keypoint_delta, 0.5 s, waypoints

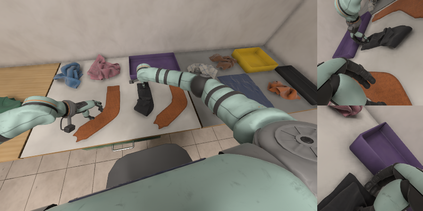R -92 562 503, 1 100 -4, -18 4 98, 33, tips 12 16 104, 18 62 105, 3 62 105. L -288 465 223, 0 100 0, -50 0 -87, 35, tips 13 -15 104, 18 -63 106, 3 -64 105. Base. Head -15 55. Camera 1397, 2 86 51, 100 -2 0

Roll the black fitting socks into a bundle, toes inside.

R500502498498499510501499491t500505500i500495500m500496500 L500500501498500495502500502t500501500i500500500 B500500500
